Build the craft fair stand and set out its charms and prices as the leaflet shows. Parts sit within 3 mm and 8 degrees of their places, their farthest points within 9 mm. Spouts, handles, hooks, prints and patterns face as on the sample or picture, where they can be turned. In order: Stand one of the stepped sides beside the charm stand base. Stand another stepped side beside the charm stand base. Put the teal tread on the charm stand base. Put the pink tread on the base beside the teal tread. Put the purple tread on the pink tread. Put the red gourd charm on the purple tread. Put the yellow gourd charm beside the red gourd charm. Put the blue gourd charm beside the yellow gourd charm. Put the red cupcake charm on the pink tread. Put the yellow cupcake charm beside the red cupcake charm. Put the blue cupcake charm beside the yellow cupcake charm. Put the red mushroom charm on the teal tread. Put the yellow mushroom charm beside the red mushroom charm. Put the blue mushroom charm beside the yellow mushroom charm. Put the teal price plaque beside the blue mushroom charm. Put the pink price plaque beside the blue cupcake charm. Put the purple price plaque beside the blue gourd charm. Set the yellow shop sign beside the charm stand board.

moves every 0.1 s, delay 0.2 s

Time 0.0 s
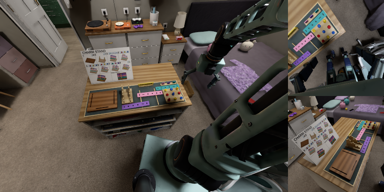C556 R575612343500600499597500477138e548501271

hold
B501502505
B502506517
B504512533
B506518548
B508523559
B509525566
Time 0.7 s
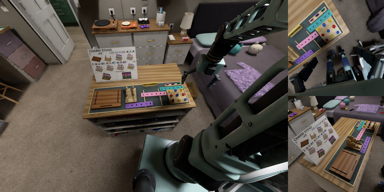C556 R575612343499600499597500477138e548501271

B509525567
B508524564
B507522558
B506517547
B504512534
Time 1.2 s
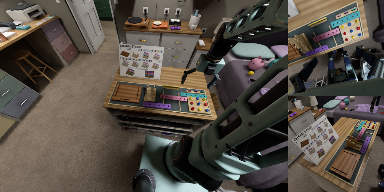C556 R575612343500600499597500477138e549501271

B502506517
hold
hold
hold
hold
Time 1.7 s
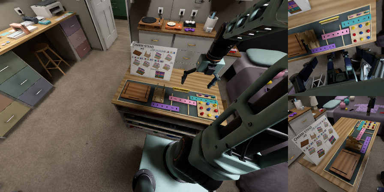C556 R575612343500600499597500477138e548501271

R499500501500500500460
R495502503500500500460
R488505506500500500460
R477509512500500500460
R468514519500500500460
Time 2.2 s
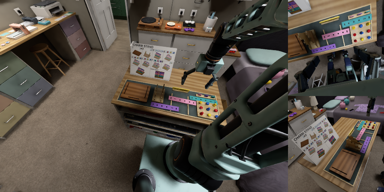C556 R573613345500600499597500476114e548501272

R461518523500500500460
R457521524500500500460
R456523525501500500460
R457525525501500500472
R458527523
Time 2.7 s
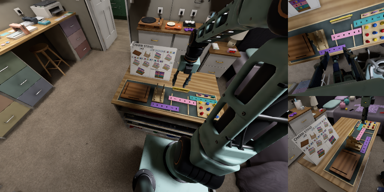C556 R552623357500600499597499476041e547505284

R459530523
R462534521
R466537519
R472543516
R480546512
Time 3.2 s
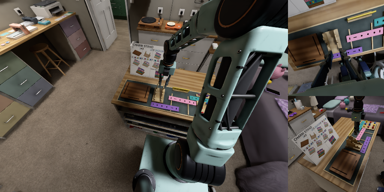C556 R531641369501600498597499476028e542515303

R490545506
R497539502
R501530500
R501521500
R500514500
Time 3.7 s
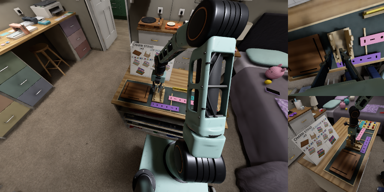C556 R525663372501600499597499476028e539527317

R500509500
R501505500
hold
hold
hold
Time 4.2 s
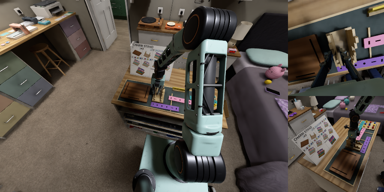C556 R525668372500600499597499476028e539529319

R500500500500500500472
hold
hold
hold
hold
hold
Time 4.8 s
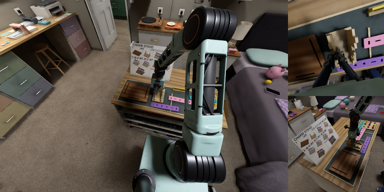C556 R525668372500600499597499476006e539529319

R500499500
R500494500
R500487500
R500477500
R497470501
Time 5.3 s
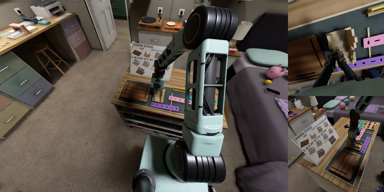C556 R525665372500600499597499476005e539527317

R488470503
R477475506
R463482510
R454488512
R449494513
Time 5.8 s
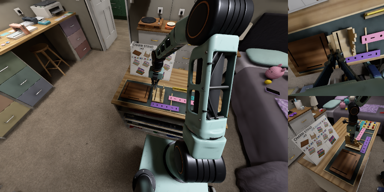C556 R515651375500600499597500476005e535522312

R448498513
R448502514
R448504514e477520513
R449506513
R449508513
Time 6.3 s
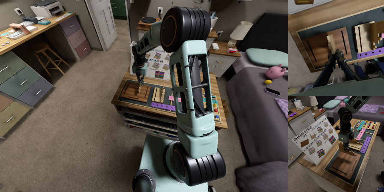C556 R490650381501600499597499476005e523529317

R450512513
R455515512
R465516510
R475517507
R487515504
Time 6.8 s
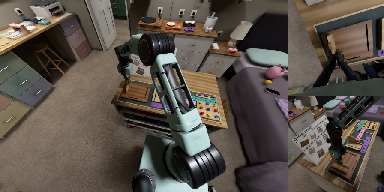C556 R464656388501600499597498476005e508544323

R496511501
R500505500
hold
hold
hold
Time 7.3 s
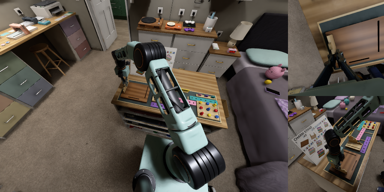C556 R459662390501600499597499476005e503552326

hold
R500501501
R500504501
R500505501
R500505500
R500503499
R500503498
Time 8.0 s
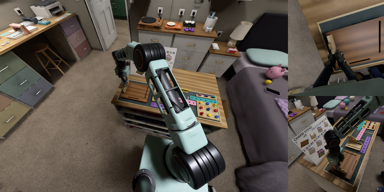C556 R459664390501600499597499476005e503553326

R500502500
R501503502
R501506501
R500509500
R500512500
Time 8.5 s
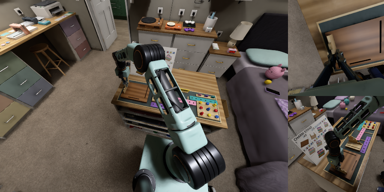C556 R459665390501600499597499476005e503554327

R500512500
R500509500
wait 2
R500503500
R500501500500500500516
R500500500
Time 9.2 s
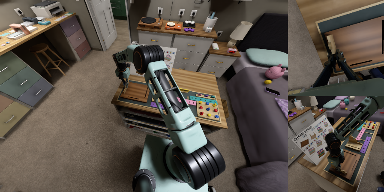C556 R459667390501600500597499476005e502555327

hold
hold
hold
hold
R500494500
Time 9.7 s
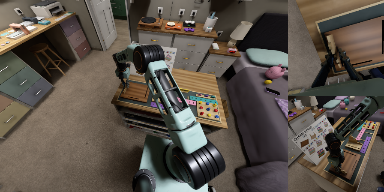C556 R459667390501600499597499476022e502555327

R500487500
R500475500
R501466500
R505461499
R511462497499501500506
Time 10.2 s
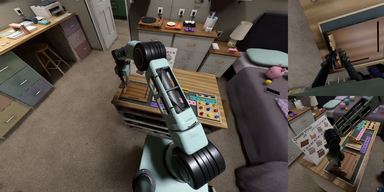C556 R459657390501600500597499476022e504549324

R524467493
R537473490
R545481489
R548488488
R549494487
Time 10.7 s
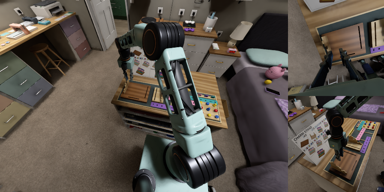C556 R472641387500600500597500476028e511536319

R550497487
R550500487
R550502487e528485489
R551505487e527488490
R550508487
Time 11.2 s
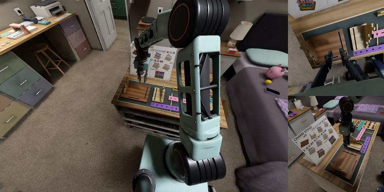C556 R502639378500600499597500476028e530521310

R549511487
R548513488500500500500
R547517489
R543521490
R531525492
